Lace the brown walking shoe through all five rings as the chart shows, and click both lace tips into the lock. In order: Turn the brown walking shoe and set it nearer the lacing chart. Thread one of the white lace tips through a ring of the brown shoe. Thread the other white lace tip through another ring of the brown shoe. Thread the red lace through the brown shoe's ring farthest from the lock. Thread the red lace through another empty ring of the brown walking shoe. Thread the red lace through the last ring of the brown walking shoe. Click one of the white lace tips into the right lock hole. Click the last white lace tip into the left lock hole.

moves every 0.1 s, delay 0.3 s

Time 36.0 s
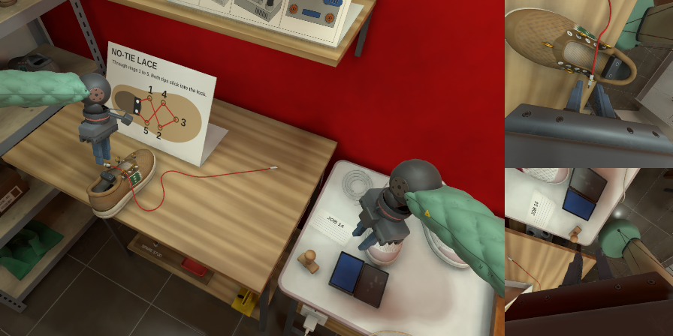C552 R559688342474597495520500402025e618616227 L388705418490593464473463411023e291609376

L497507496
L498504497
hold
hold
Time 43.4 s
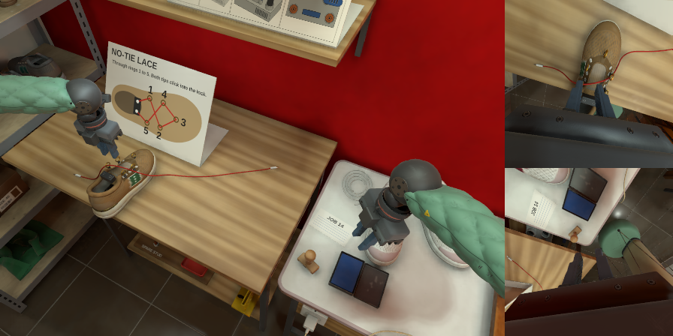C552 R559688342474597495520500402025e618616227 L398699417499600500596501472024e286605372

L556506503500471499500e556505528
L558508509500473499500e560507527
L558509513500475499500e563511525
L558509513500475499500e563513522
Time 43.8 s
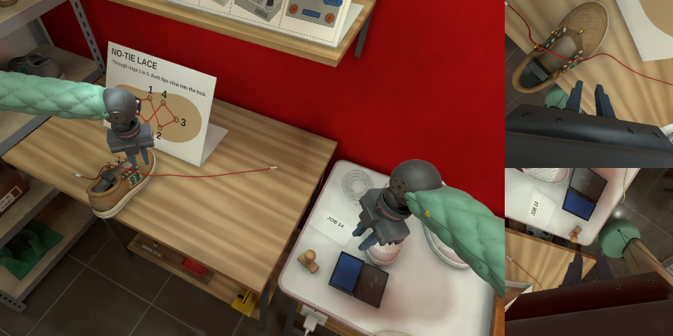C552 R559688342474597495520500402025e618616227 L421700411500600501596500527024e304604383

L556510513500476499500e561513518
L556509514500476499500e562514515
L557508514501476500500e563513512
L556508514501476500500e562514509
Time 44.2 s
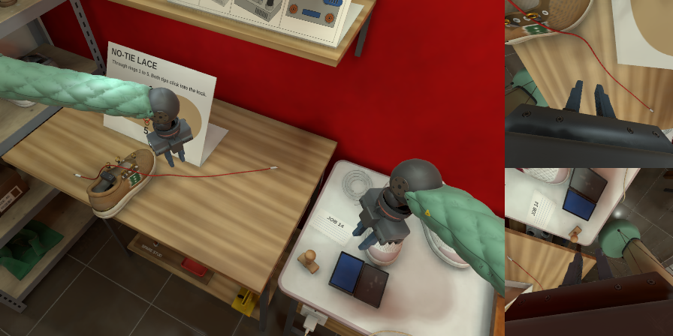C552 R559688342474597495520500402025e618615227 L446704415500600500580500560024e328607393

L557509514501476499500e563516506
Re500498507 L557509514500476499500e565518504
L557510514501476499500e567521501
L556508515501475499500e566520498
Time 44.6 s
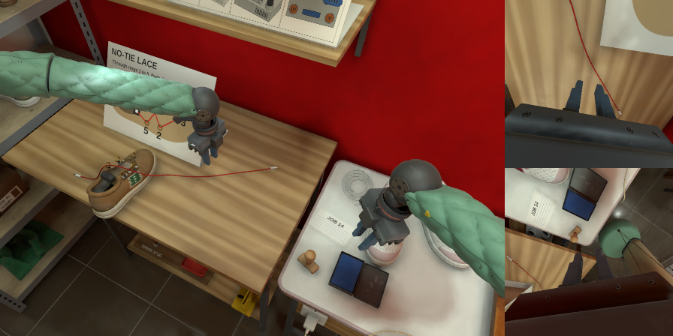C552 R559688342474597495520500402025e618616227 L470709421499600500555501584024e352611398

Re500499507 L556513514501474499500e567524493
L552514513501475500500e564524490
L537524509501483500500e552528490
L521528506e535526491
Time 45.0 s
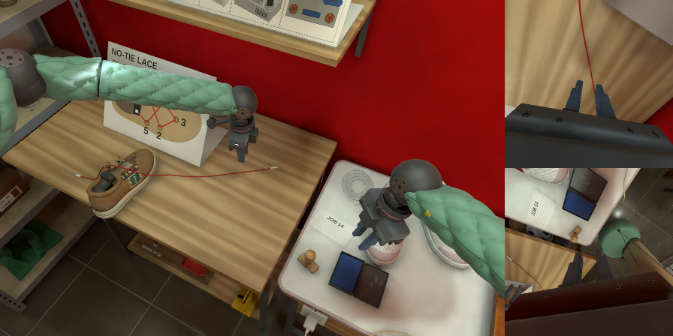C552 R559688342474597495520500402025e618615227 L494713427500600499522501597024e377616398

L506529503501498499500
L500520502
L497509501
hold
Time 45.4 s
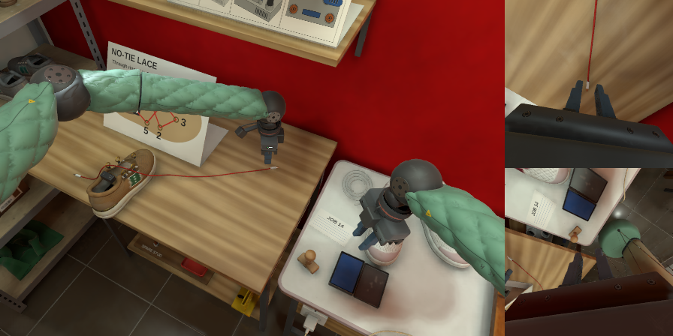C552 R559688342474597495520500402025e618615228 L511723431500600500498500600024e396624395

hold
hold
hold
hold
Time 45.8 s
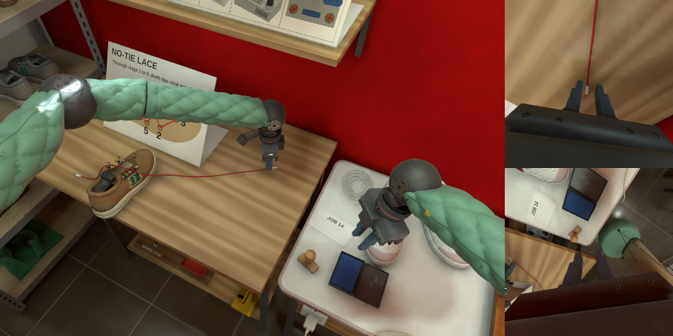C552 R559688342474597495520500402025e618615227 L511728431500600500497500600024e397628395

L499498500
hold
hold
hold
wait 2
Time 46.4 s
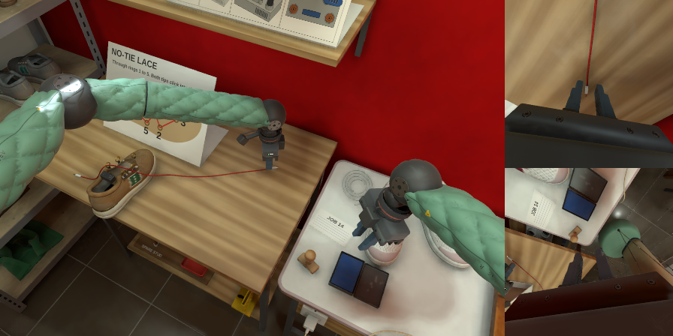C552 R559688342474597495520500402025e618615227 L511728431500600500498500600024e397628394

hold
L498504499500499500500
L498511498500498500500
L498514498500498500500
L498511498
L498505498
L499501499
L499500499500500500497
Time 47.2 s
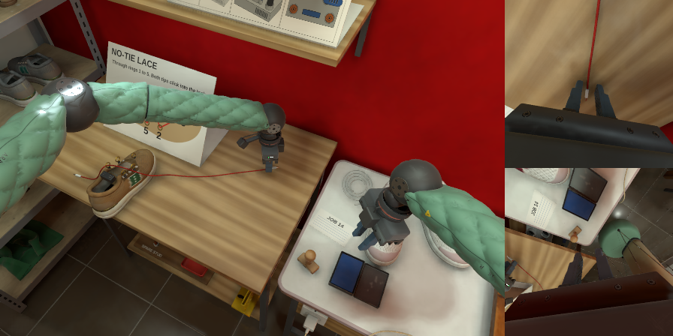C552 R559688342474597495520500402025e618615228 L511732431500600500495500600024e398631394

hold
hold
L499500499500500500497
L499500499500500500497
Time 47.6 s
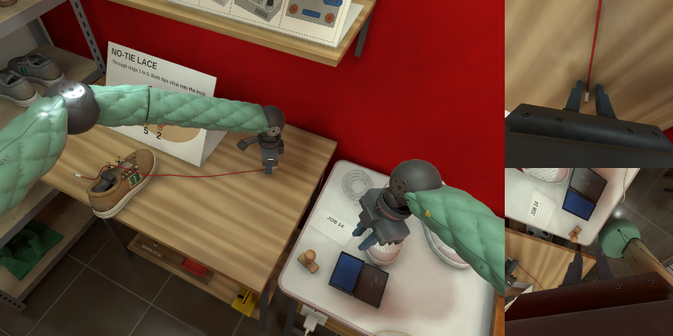C552 R559688342474597495520500402025e618615228 L511734431500600500495500600023e398632394

hold
L499500499500500499497
hold
L499500499500500500497
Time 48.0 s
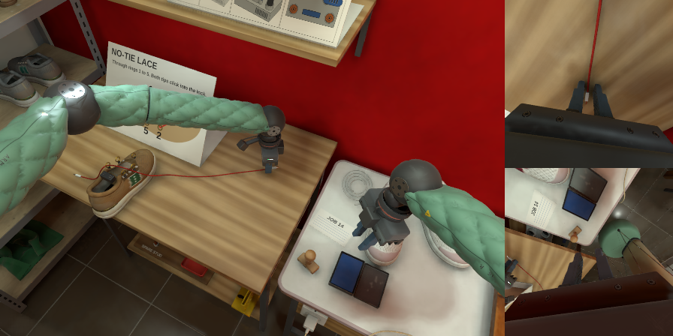C552 R559688342474597495520500402025e618615228 L511734431500600500495500600017e398632394

hold
L499500499500500500497
hold
L499500499500500500497
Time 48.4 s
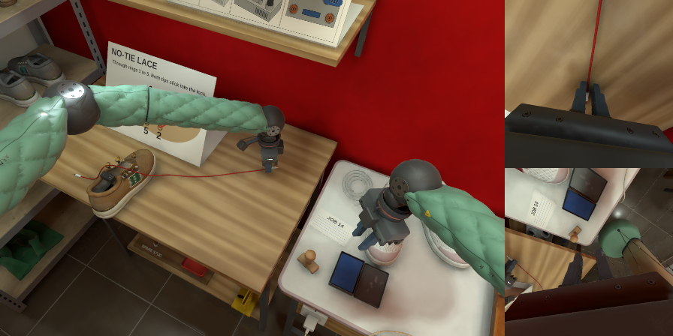C552 R559688342474597495520500402025e618615228 L511734431500600500495500600011e398632394

hold
hold
L499500499500500499507
hold
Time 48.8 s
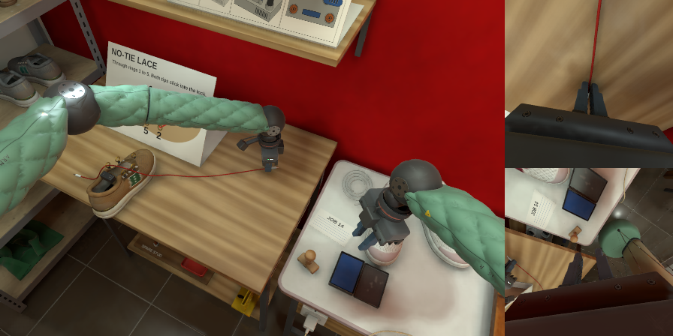C552 R559688342474597495520500402025e618615228 L511734431500600500495500600005e398632394

hold
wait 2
L500491499498501501500e513501497
L502481499495501503500
L503465500492501504500
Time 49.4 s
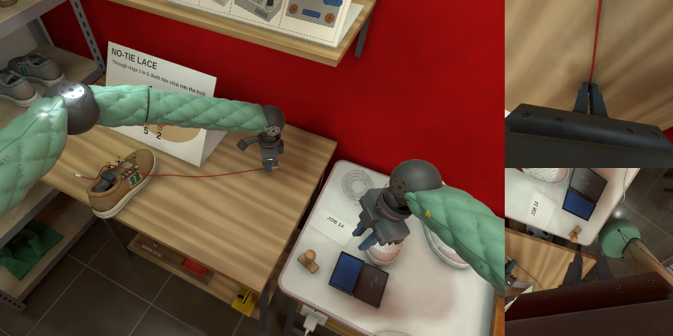C552 R559688342474597495520500402025e618615228 L511734431500600500495500600005e398632394

L500457498490502505500
L485453495489505505500e505490500
L467457491489507504500e484485504
Re500500507 L450470488491508502500e464488508
